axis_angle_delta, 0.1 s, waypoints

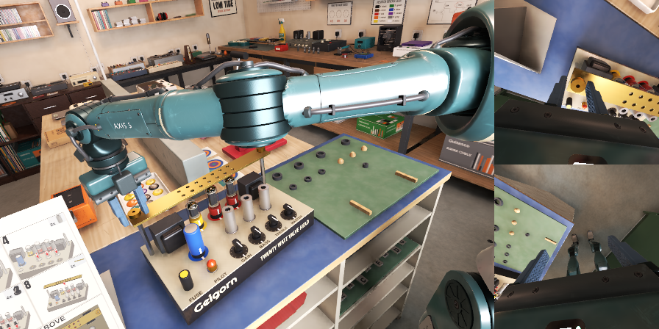R 480 -10 324, 0 0 -100, 0 -100 0, 110. L -23 804 187, 2 0 -100, 86 -52 1, 36. Base. Camera -387 437 542, 82 24 -52, 21 -97 -12

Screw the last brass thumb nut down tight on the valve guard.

right position: 0.0 0.0 0.0
left position: 0.1 0.0 0.0; rotation: -0.01 0.00 1.00 39.6
base: 0.0 0.0 0.0
